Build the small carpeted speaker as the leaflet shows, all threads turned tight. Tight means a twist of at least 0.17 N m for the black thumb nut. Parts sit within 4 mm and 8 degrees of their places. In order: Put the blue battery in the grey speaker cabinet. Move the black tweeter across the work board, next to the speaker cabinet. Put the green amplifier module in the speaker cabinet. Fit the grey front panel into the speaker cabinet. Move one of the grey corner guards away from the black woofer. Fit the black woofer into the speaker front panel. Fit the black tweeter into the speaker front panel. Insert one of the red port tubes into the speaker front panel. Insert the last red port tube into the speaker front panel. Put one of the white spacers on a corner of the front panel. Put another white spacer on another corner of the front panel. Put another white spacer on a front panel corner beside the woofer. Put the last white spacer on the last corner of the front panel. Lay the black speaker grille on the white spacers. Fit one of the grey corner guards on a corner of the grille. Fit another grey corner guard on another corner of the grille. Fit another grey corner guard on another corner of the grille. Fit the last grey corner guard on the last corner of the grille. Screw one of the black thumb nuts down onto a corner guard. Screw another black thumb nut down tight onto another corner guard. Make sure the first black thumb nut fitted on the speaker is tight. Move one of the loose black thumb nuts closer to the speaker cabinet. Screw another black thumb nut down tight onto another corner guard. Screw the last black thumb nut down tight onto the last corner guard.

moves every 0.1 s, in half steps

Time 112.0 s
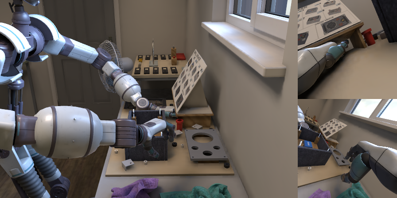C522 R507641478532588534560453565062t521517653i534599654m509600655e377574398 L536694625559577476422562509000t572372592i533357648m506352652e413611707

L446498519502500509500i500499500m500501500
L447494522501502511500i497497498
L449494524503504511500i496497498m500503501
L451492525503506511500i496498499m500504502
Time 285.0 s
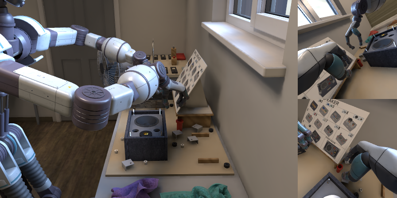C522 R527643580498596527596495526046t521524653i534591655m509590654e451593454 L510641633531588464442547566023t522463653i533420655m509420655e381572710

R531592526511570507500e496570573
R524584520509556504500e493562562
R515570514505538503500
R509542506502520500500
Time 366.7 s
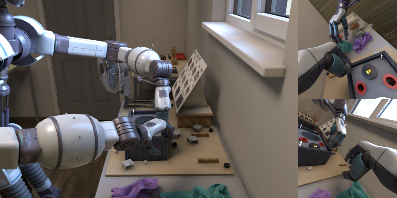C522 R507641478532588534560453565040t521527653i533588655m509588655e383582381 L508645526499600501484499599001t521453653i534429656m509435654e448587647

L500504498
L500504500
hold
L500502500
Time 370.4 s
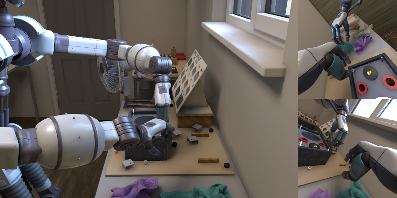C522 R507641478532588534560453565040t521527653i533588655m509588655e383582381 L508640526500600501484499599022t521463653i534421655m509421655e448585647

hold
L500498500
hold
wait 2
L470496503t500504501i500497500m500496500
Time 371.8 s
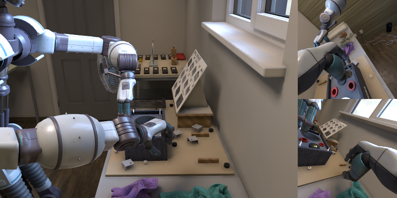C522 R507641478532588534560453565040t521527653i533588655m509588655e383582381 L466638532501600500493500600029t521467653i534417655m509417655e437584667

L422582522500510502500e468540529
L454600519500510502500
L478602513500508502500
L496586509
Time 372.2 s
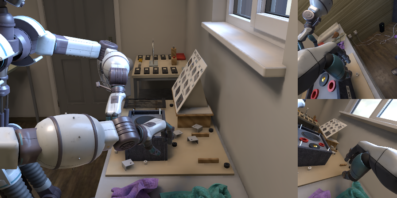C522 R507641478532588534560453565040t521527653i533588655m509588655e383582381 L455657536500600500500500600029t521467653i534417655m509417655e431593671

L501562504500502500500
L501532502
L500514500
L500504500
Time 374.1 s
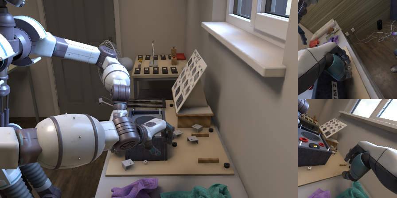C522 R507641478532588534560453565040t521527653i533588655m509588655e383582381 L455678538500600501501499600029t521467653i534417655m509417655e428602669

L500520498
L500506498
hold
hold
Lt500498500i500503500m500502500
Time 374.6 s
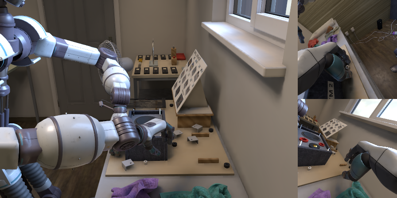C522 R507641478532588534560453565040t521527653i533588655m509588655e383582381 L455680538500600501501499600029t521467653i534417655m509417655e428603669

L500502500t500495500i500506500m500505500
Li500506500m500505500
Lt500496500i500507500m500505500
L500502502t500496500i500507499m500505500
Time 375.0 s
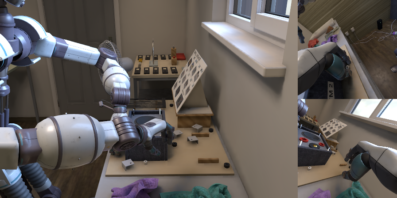C522 R507641478532588534560453565040t521527653i533588655m509588655e383582381 L455680537500600500501500600019t521462653i534422655m509422655e428603669

Lt500496500i500508499m500505500
L500502502500502500500t500496500i500507499m500505500
Lt500496500i500505500m500506500
Lt500496500i500505500m500506500
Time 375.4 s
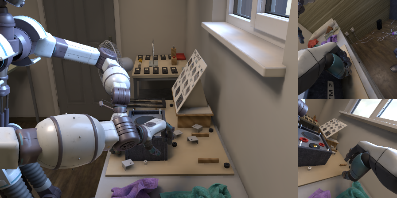C522 R507641478532588534560453565040t521527653i533588655m509588655e383582381 L455680538500600500502500600008t521458653i534431655m509429655e428603669

Lt500499500i500505500m500506500
L500498498t500496499i499501499m500501499
L498476500t501492498i499501499m500502498
L492450500t501487496i499502498m499503497
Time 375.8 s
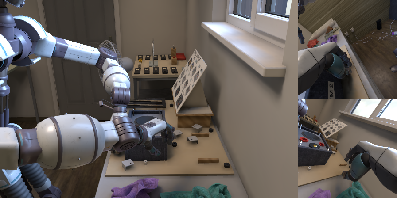C522 R507641478532588534560453565040t521527653i533588655m509588655e383582381 L455679538500600500502500600006t521458654i534432655m509431655e428603669

L474432496i499504498
L459426490i499506498m499506497e506470508
L474410479500498500500i498507498e519462497
L506394468e533452482
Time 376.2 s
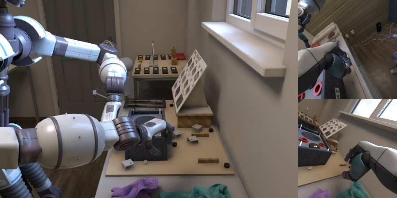C522 R507641478532588534560453565040t521527653i533588655m509588655e383582381 L449662535500600500502500600003t522455653i534432654m508431654e430596671

L540396463m500505498
L567406463501500502500
L586432468
L595458474
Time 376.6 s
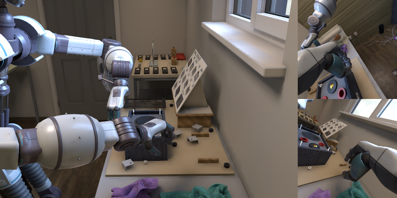C522 R507641478532588534560453565040t521527653i533588655m509588655e383582381 L461643528500600501501499600002t522455653i534433654m508431654e439587663

L576492484
L549512494e511500482
L523516499
L510508500
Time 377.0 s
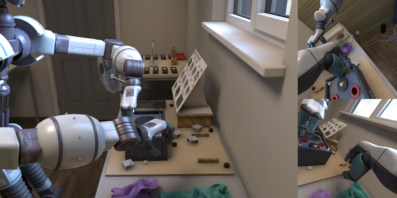C522 R507641478532588534560453565040t521527653i533588655m509588655e383582381 L473643526499600501501499600002t522455653i534433654m508431654e442587658

Lt499492498
hold
hold
L500506502
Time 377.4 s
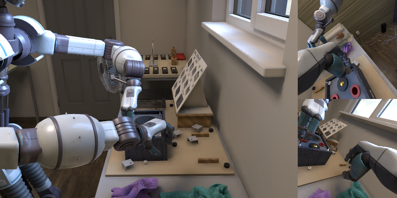C522 R507641478532588534560453565040t521527653i533588655m509588655e383582381 L473643526499600501501499600002t522455653i533434654m508431654e442587658

L500512502
L500512502
L502508499t499491497i499503499
hold
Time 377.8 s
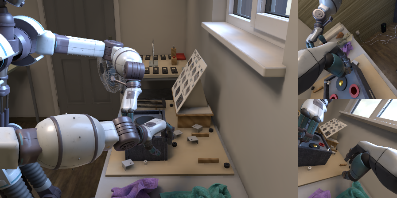C522 R507641478532588534560453565040t521527653i533588655m509588655e383582381 L473645526499600500501500600002t522455653i533434654m508431654e442588658

L500504498
L500504498
L500506498
L502504499
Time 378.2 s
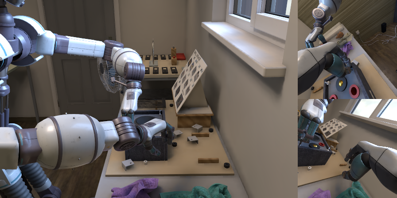C522 R507641478532588534560453565040t521527653i533588655m509588655e383582381 L474646526499600501501499600001t522454653i533434654m508430655e442589657

hold
L500500500
L500502500t498492498
hold
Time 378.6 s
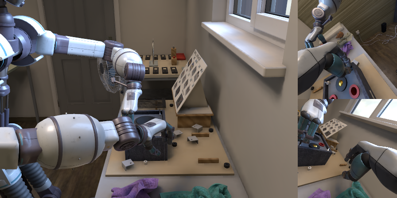C522 R507641478532588534560453565040t521527653i533588655m509588655e383582381 L474647526499600501501499600002t522454653i533434654m508430655e442589657

hold
hold
L500514500
L498526501
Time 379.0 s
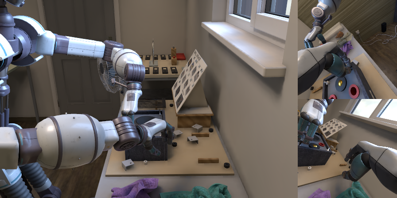C522 R507641478532588534560453565040t521527653i533588655m509588655e383582381 L474649526499600501501499600002t521454653i533434654m508430655e442589657

L498522501
hold
hold
L500502500
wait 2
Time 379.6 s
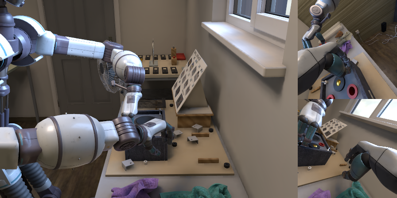C522 R507641478532588534560453565040t521527653i533588655m509588655e383582381 L474650526500600501501499600002t521454653i533434654m508430655e441591657

Lt499496499i500501500m500503499
Lt501500500i500499500m500501500
Lt500501500m500499500
hold
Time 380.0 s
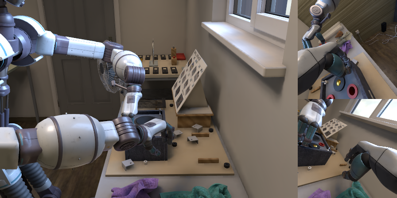C522 R507641478532588534560453565040t521527653i533588655m509588655e383582381 L474650526499600500501500600004t522456653i534434654m508429655e441591657

Lt500501499i500498500m500499499
Lm500499499
Lt500505500i500493501m500495500
Lt500508501i501486501m501491500
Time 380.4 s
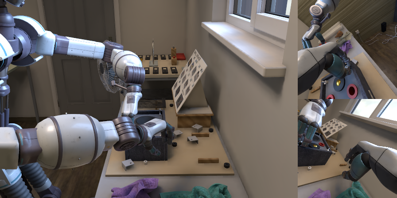C522 R507641478532588534560453565040t521527653i533588655m509588655e383582381 L474650526499600501501499600010t522459653i533431654m508425655e441591657

Lt500506501i501484501m501491500
Li500486500
Li499490500
hold
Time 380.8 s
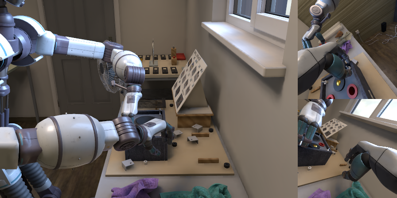C522 R507641478532588534560453565040t521527653i533588655m509588655e383582381 L474650526500600501501499600026t522463654i533416654m509419654e441591657

L500492500i500498501m501499500
L500476500i500500501
L500460498i501505501m500502500
L500454500i500506500e508472502
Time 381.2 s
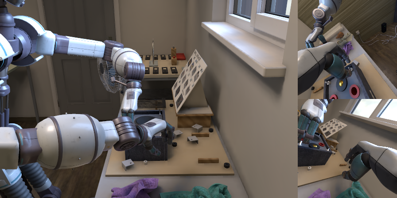C522 R507641478532588534560453565040t521527653i533588655m509588655e383582381 L474644526500600500501500600025t522463654i534417655m509419654e442589658

L500462500i500506500
L500478500m500501500
Lm500501500
hold
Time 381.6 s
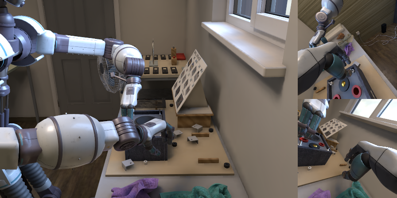C522 R507641478532588534560453565040t521527653i533588655m509588655e383582381 L474640526500600501501500600022t522463654i533421655m509421654e443586658

L502500500
hold
hold
L513504522504498499500
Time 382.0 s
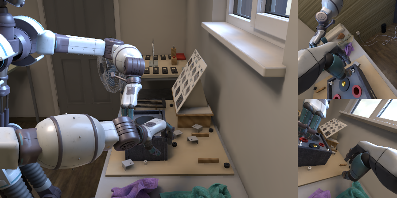C522 R507641478532588534560453565040t521527653i533588655m509588655e383582381 L474640526500600501501499600022t522463654i533421655m509421654e443586658

L528510546511498499500
L543514566518500500500
L549516576523500499500
L552516579525498500500e500468508
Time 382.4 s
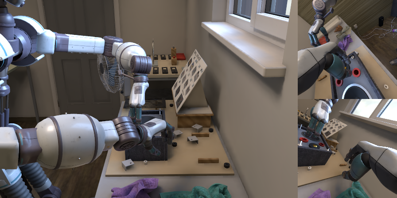C522 R507641478532588534560453565040t521527653i533588655m509588655e383582381 L483643541500599514500486599022t522463654i533421655m509421654e441583661

L550514574525498500500
L541508560519500499500
L528512544513500499500
L515522524
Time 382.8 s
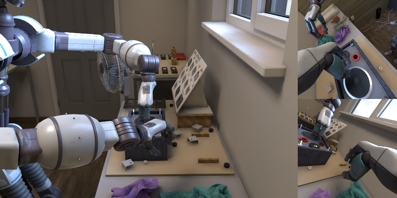C522 R507641478532588534560453565040t521527653i533588655m509588655e383582381 L491646553500597525500475597022t522463654i533421655m509421654e441579662

L504532507
L500534500
L500526500
L500522502
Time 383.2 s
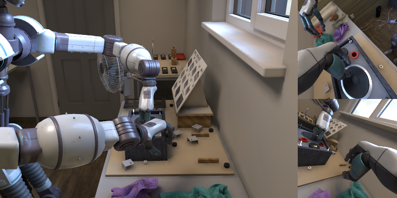C522 R507641478532588534560453565040t521527653i533588655m509588655e383582381 L491652554500597526500474597022t522463654i533421655m509421654e441582662

L499520506
L500510508
L500506510
L500506508
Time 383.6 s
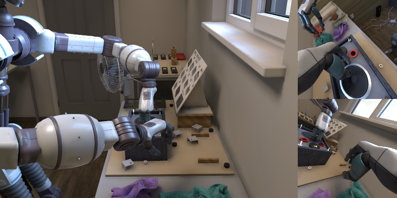C522 R507641478532588534560453565040t521527653i533588655m509588655e383582381 L491653555500597525500475597021t522463654i533422655m509421654e440583663

L501502504i501499500
L500486498e506486500
L500466492e509476496
L499450487
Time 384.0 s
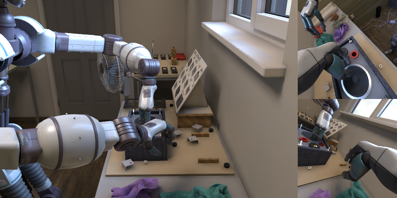C522 R507641478532588534560453565040t521527653i533588655m509588655e383583381 L491649554500597526500474597022t522463654i534421655m509421654e441581663

L499448487
L498468491
L499486496
hold
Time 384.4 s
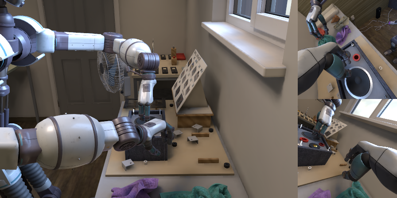C522 R507641478532588534560453565040t521527653i533588655m509588655e383582381 L490643552500597526500474597022t522463654i534421655m509421654e442577662

L502498500
hold
hold
L502518500
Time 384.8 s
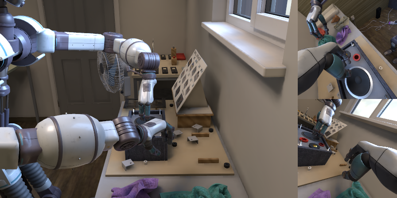C522 R507641478532588534560453565040t521527653i533588655m509588655e383582381 L491643553500597526500474597022t522463654i534421655m509421654e442577662

L503536503
L501544502
L501536502
L501528504
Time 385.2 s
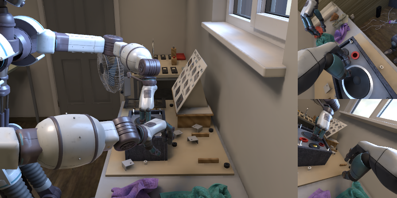C522 R507641478532588534560453565040t521527653i533588655m509588655e383582381 L491651553500597526500474597022t522463654i534421655m509421654e441581661

L500520506
L500510508e497496503
L500504510
L500500508
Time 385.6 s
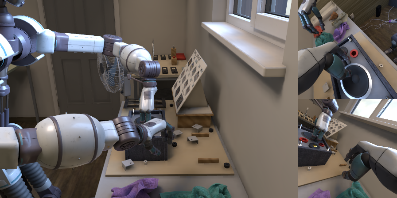C522 R507641478532588534560453565040t521527653i533588655m509588655e383582381 L491653555500597526500474597022t522463654i534421655m509421654e440581662

L500498502
L500480494i499500500
L501462488
L499452485
